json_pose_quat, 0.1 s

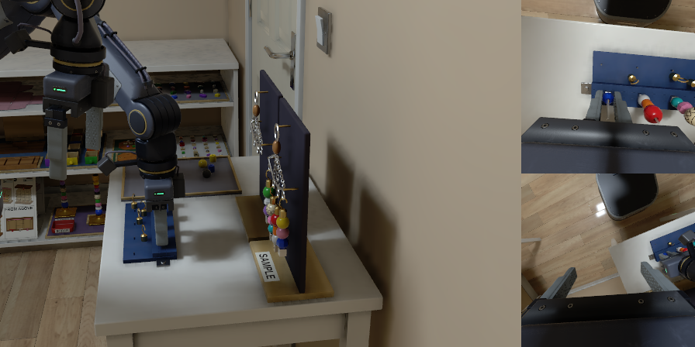R 377 -312 268, -11 2 -99, 30 95 -2, 110. L 485 -115 33, 0 0 -100, 0 100 0, 18. Base. Camera 486 -1196 594, 15 91 -38, 99 -16 0
{"right": {"position": [0.377, -0.312, 0.268], "rotation": [0.058, -0.154, -0.986, 0.000], "gripper": 0.110}, "left": {"position": [0.485, -0.115, 0.033], "rotation": [0.001, 0.000, 1.000, 0.001], "gripper": 0.018}, "base": [0.000, 0.000, 0.000]}

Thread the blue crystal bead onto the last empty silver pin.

{"left": {"gripper": 0.033}, "base": [0.000, 0.000, -0.001]}
